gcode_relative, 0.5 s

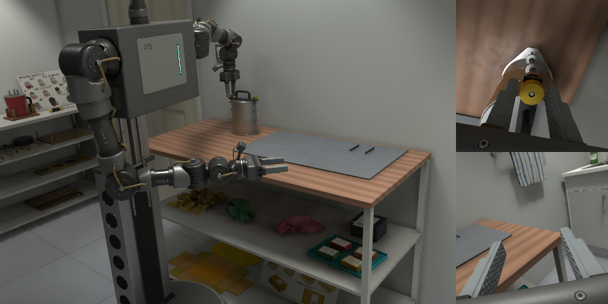R 475 137 932, 80 61 0, 61 -80 0, 64. L -159 819 999, 0 0 -100, 12 99 0, 33. Base. Camera 1097 -1074 1438, -54 78 -32, 83 55 -7

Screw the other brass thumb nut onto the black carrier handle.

T2 G91 G1 X-0.2 Y-0.4 Z-0.2 A0.3 B0.1 C56.2 S32.5
